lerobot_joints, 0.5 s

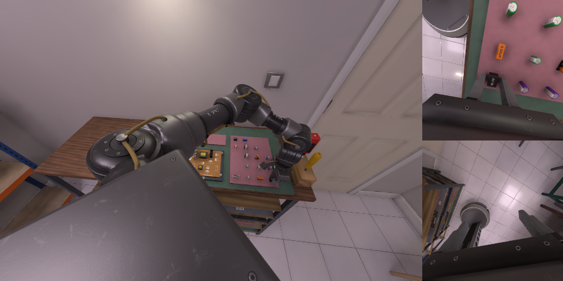R joints -25 136 24 109 -66 35 137, 451 -444 385, 0 0 -100, 0 -100 0, 110. L joints 83 18 -110 80 -67 -4 111, 552 167 37, 0 0 -100, 67 74 0, 32. Torso joints 837. Base. Head 54 47. Camera 98 65 683, 40 56 -73, 81 -59 0
{"right_j1.pos": -25.1, "right_j2.pos": 136.1, "right_j3.pos": 24.5, "right_j4.pos": 108.8, "right_j5.pos": -66.3, "right_j6.pos": 35.3, "right_j7.pos": 136.6, "right_grip.pos": 100, "left_j1.pos": 82.5, "left_j2.pos": 17.9, "left_j3.pos": -109.5, "left_j4.pos": 80.3, "left_j5.pos": -67.2, "left_j6.pos": -3.6, "left_j7.pos": 110.9, "left_grip.pos": 29, "t1.pos": 836.9, "forward.pos": 0.0, "left.pos": 0.0, "turn_left.pos": 0.0, "pan.pos": 54.0, "tilt.pos": 46.6}

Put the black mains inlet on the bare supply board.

{"right_j1.pos": -25.0, "right_j2.pos": 136.1, "right_j3.pos": 24.5, "right_j4.pos": 108.8, "right_j5.pos": -66.3, "right_j6.pos": 35.3, "right_j7.pos": 136.6, "right_grip.pos": 100, "left_j1.pos": 82.3, "left_j2.pos": 17.9, "left_j3.pos": -109.6, "left_j4.pos": 80.1, "left_j5.pos": -67.1, "left_j6.pos": -3.7, "left_j7.pos": 110.8, "left_grip.pos": 0, "t1.pos": 836.8, "forward.pos": 0.0, "left.pos": 0.0, "turn_left.pos": 0.0, "pan.pos": 53.8, "tilt.pos": 46.6}
